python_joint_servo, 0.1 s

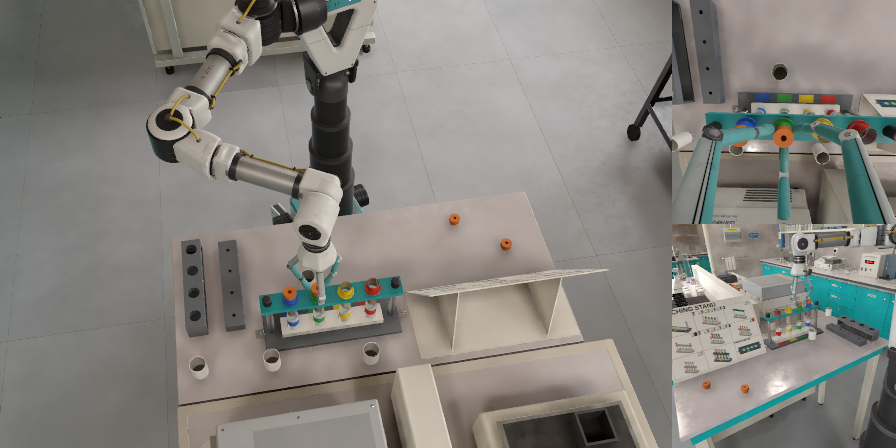R joints 86 55 -90 101 86 -87 1, 589 -320 198, 1 0 -100, 71 71 1, 30, tips 0 -23 198, 19 10 199, -17 10 199. Torso joints 490. Base. Camera 1296 -630 1624, -50 25 -83, 44 90 1
arm.servo_j([1.499, 0.967, -1.574, 1.768, 1.502, -1.512, 0.019])
arm.gripper.move(0.030)
arm.move_thumb(0.000, -0.023, 0.198)
arm.move_index(0.019, 0.010, 0.199)
arm.move_middle(-0.017, 0.010, 0.199)
torso.move(0.490)
base.move(0.000, 0.000, 0.000)

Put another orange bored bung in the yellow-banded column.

arm.servo_j([1.499, 0.967, -1.574, 1.769, 1.501, -1.512, 0.020])
arm.gripper.move(0.043)
arm.move_thumb(0.000, -0.027, 0.199)
arm.move_index(0.023, 0.013, 0.199)
arm.move_middle(-0.024, 0.014, 0.199)
